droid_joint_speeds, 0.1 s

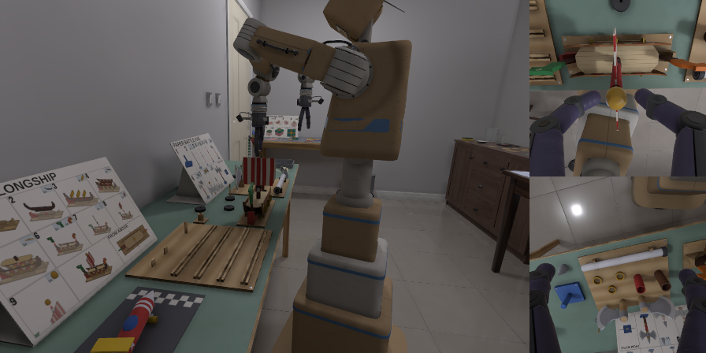R joints 145 52 -131 127 -75 27 67, 307 -352 314, 0 0 -100, 0 100 0, 126, tips 0 -74 146, 0 74 147. L joints 113 -6 -109 86 -70 23 -71, 368 30 243, 0 0 -100, 28 -96 0, 35, tips 0 26 146, 0 -25 146. Torso joints 533. Base. Camera -105 1007 423, 40 -88 -25, -91 -42 2

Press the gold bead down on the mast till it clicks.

[0.00, 0.00, 0.00, 0.00, 0.00, 0.00, 0.00, 0.00, 0.000, 0.000, 0.000, 0.000, 0.000, 0.000, 0.15, 0.04, 0.09, 0.03, -0.09, 0.13, -0.02, 0.72, 0.000, 0.000, 0.000, 0.000, 0.000, 0.000, 0.000, 0.000, 0.000, 0.00]
